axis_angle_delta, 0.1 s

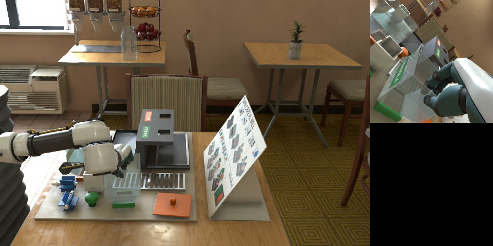R 537 -50 921, 18 38 -91, -18 92 35, 0, tips 14 42 124, 25 53 125, 5 55 125, -9 40 58, -21 40 53. Base. Camera 781 -962 1516, -6 91 -42, 100 7 2

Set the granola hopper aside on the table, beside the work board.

position: -0.5 -4.0 1.3; rotation: 0.97 0.25 0.00 1.2; thumb: 0.6 3.6 -2.1; index: -0.6 -1.8 -0.9; middle: 0.0 -1.8 -1.1; ring: 0.0 0.1 -0.1; little: 0.0 0.1 -0.1
